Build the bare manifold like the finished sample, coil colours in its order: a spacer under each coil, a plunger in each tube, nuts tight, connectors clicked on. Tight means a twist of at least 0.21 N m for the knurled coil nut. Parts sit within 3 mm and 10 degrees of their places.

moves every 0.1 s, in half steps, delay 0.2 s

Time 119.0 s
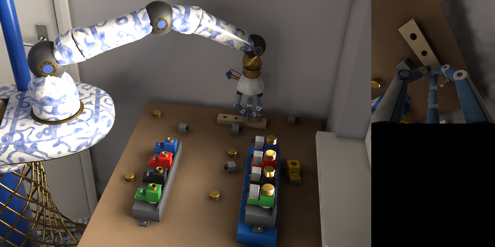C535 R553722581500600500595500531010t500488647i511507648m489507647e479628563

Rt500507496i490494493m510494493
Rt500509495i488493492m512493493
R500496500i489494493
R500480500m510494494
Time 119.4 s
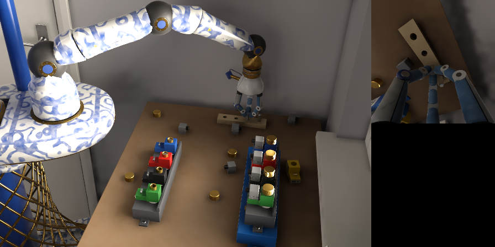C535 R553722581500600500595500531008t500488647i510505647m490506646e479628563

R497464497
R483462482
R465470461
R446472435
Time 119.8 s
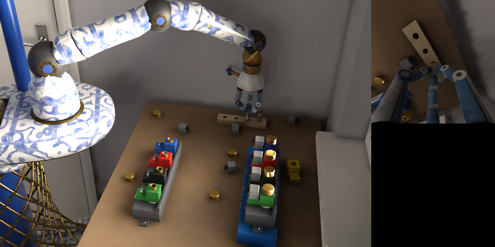C535 R552717580501600500595500531007t500488646i510505646m490506646e479625563

R431472419
R424474412
R423478408
R422480405
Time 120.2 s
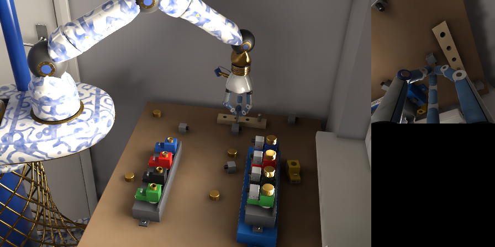C535 R538711564501600500595499531007t500488646i510505646m490506646e469604554

R422480405
R422480406
R423480408
R422482406
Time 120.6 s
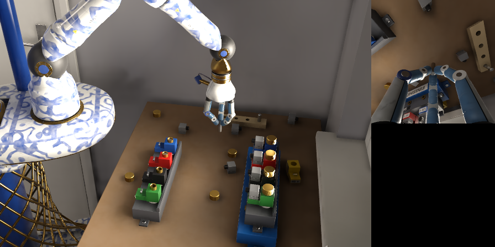C535 R524707546501600500595499531007t500488646i510505646m490506646e461594546

R422482406
R422482406
R423482408
R423484408
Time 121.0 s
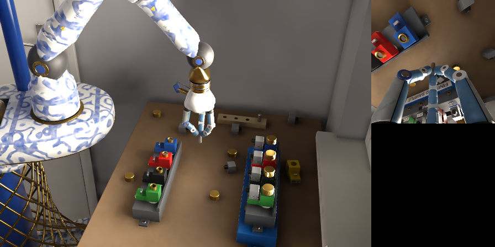C535 R507703527501600500595499531007t500488646i510505646m490506646e450584537

R425484408
R425484408
R430484415499498502500
R446488435
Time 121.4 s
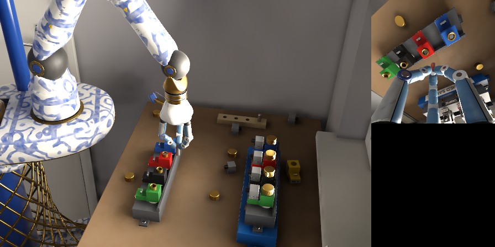C535 R491700507501600500595499531007t500488646i510505646m490506646e439579530

R462492456
R482496478
hold
R500500500
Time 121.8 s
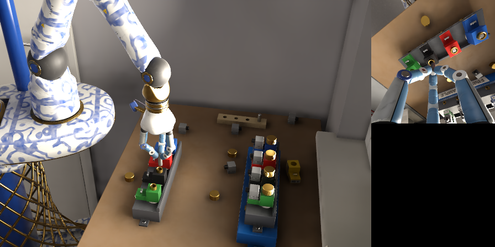C535 R480698495500600500595500532007t500488646i510505646m490506646e433576526

Ri490495495
hold
R500500502492500494500
R500502502487500489500
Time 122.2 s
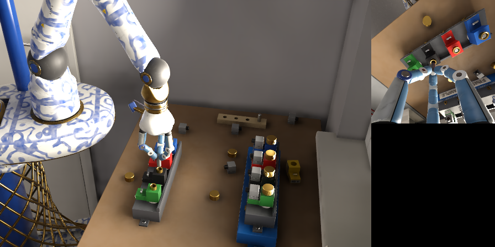C535 R480698495500600500595500532007t500488646i510506646m490506646e432576526

R500500502484500486500
R500500500484500488500
R500500502490500492500
hold
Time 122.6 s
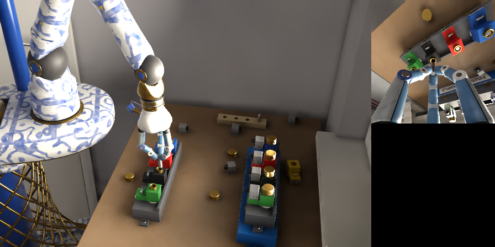C535 R481698494508599491595496532007t500488646i510506647m490506646e430575528

hold
hold
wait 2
R501504496512500513500
R502508493522500523500
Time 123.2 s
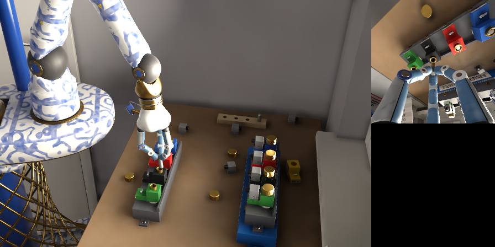C535 R481698495510599488595495532007t500488646i510506647m490506646e429574530

R505512495519500518500
R502514500
R499514502502500500500
R500518500
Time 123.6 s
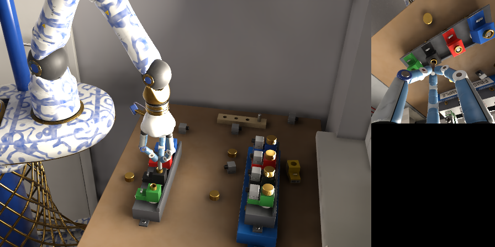C535 R481700494499600498595502532007t500488646i510506647m490506646e434577525

R501528498
R502532500
R500530500i491492494m508495496
R500526500i491490494m506496498
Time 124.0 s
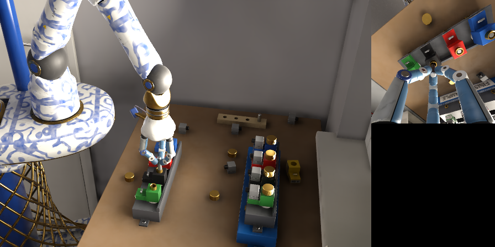C535 R481703494499600499595501532007t500488646i509507647m491505645e436578524

Rt500509495m502498499
Rt500507497i495490496m499500501
Ri495489495
Rt500508496i495488495
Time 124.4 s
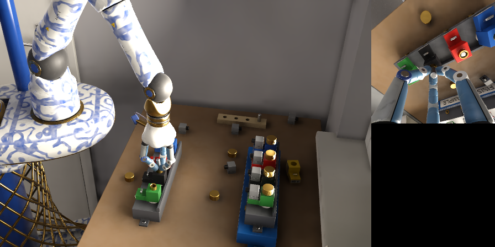C535 R481708494499600499595501532006t500487646i509508647m494504645e439581522

Rt500506497i495493496
Rt500502499i498497499
Rt500499500i500501500
Rt500499500i501501500m499501500
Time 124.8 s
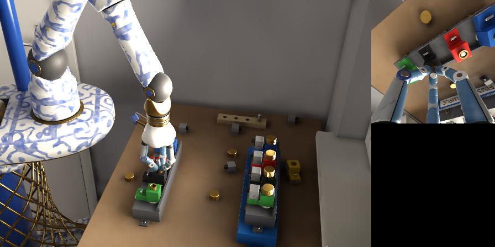C535 R481708494499600499595501532007t500487647i510508647m493504645e439580522

Rt500498500i502501500m498501500
Rt500498500i503501500m497502500
Rt500494500i506502500m494504500
Rt500496500m493504501
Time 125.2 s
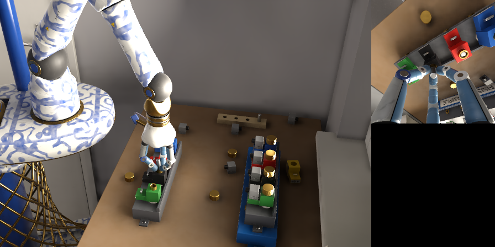C535 R481708494499600499595501532010t500485647i511510647m492505645e439580522

Ri504500499
Rm496502501
hold
hold
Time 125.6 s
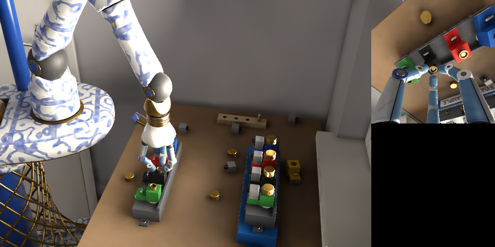C535 R481708494499600499595501532021t500481647i516511647m486509646e439580522

R503488503t500499500i501500500m498501500
R511478512500502500500
R531480531501504498500i501500500
R551488553501504498500
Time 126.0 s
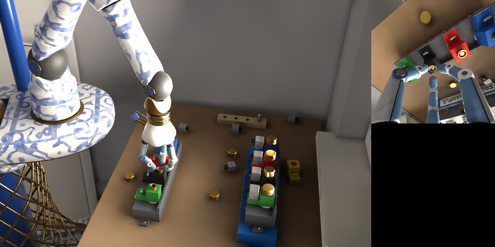C535 R481706495499600499595501532024t500480647i517510646m483510646e439580522

R568496571503506497500
R579500581503506497500
R584502586503506495500
R582504586503506495500
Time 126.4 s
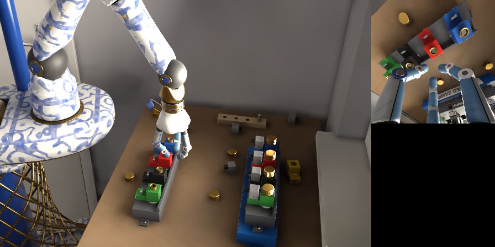C535 R493704507501600501596499528025t500480647i517510646m482510646e441580527

R582506586503506497500
R582506586503504497500
R585508588503504495500
R585508588503506495500
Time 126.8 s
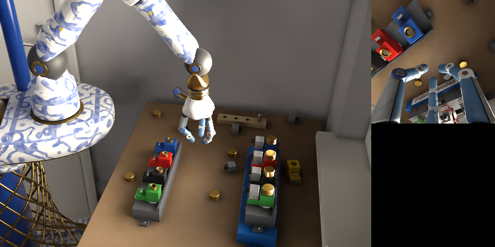C535 R511705525502600502597497524025t500480647i517510646m482510646e450585534

R584508586503506495500
R584510586503504495500
R584510586503504495500
R584512586503504495500
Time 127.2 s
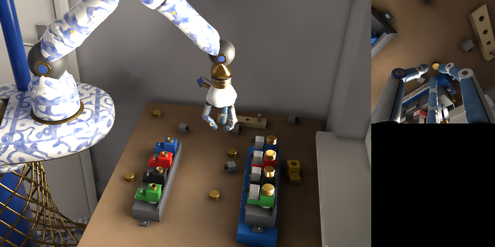C535 R529707544505600504598495520025t500480647i517510646m482510646e460592542

R584512586503504495500
R582512584503504497500
R581514582503504497500
R577514575503504495500
